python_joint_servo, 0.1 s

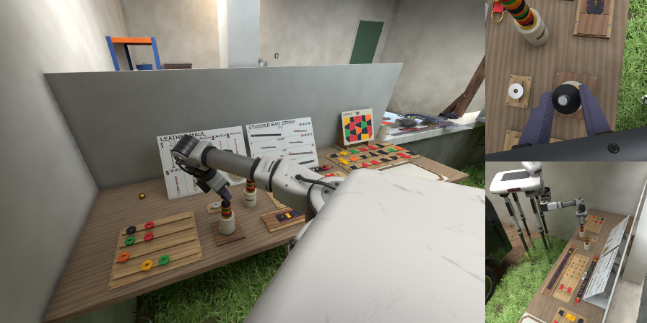R joints 93 108 -88 102 -99 98 107, 597 -427 970, -9 -46 -88, -98 18 1, 31. Torso joints 575. Base. Head -51 30. Camera 227 -70 1392, 55 -67 -50, -77 -63 0
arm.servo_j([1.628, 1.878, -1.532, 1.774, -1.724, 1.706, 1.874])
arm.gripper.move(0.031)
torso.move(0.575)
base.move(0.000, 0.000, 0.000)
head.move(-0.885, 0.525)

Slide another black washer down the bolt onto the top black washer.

arm.servo_j([1.626, 1.850, -1.566, 1.792, -1.755, 1.680, 1.898])
arm.gripper.move(0.026)
